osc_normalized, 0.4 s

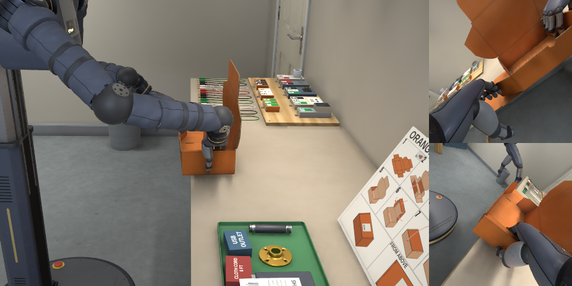R 523 -105 862, 2 -3 -100, -14 99 -4, 3, tips 18 50 119, 21 68 124, 4 68 123, -12 68 121, -28 70 110. L 377 198 885, 20 1 -98, -98 -4 -20, 76, tips 15 -1 124, 21 -92 125, 4 -92 126, -12 -92 122, -27 -93 108. Base. Camera 524 -1392 1505, 1 92 -40, 100 0 3

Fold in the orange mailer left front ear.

[0.000, 0.000, 0.000, 0.000, 0.000, 0.000, 1.00, 0.000, 0.000, 0.000, 0.000, 0.000, 0.000, 0.000, 0.000, 0.000, 0.000, 0.000, 0.000, 0.000, 0.000, 0.000, 0.260, -0.189, 0.025, 0.000, 0.039, -0.137, -0.59, 0.000, 0.000, 0.000, 0.000, 0.000, 0.000, 0.000, 0.000, 0.000, 0.000, 0.000, 0.000, 0.000, 0.000, 0.000, 0.000, 0.000, 0.000]
